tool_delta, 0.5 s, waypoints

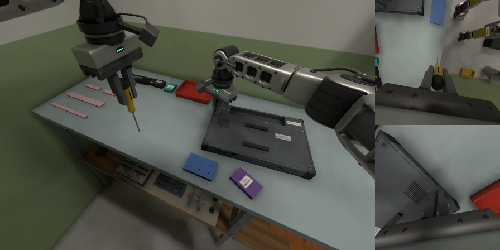R 115 405 461, 0 100 0, -65 0 76, 6. L -139 214 296, 2 100 0, -47 1 -88, 21. Base. Camera 1308, 0 72 69, 100 0 0

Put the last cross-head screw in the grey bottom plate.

R500500505500500499494 L500501500500500501479 B500500500
